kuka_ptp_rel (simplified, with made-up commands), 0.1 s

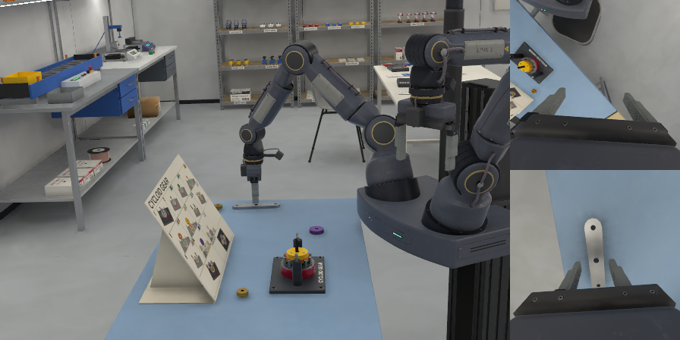R joints 25 36 -30 97 6 36 -30, 352 -523 39, 0 0 -100, 39 92 0, 52. L joints -21 -11 -22 97 -24 93 16, 311 349 382, 0 0 -100, -31 95 0, 110. Torso joints 583. Base. Camera 1111 1427 775, -35 -89 -29, -92 38 -5

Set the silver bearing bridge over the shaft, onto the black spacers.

R: PTP_REL {A1 0.16, A2 0.23, A3 0.13, A4 0.02, A5 0.08, A6 -0.25, A7 -0.06}
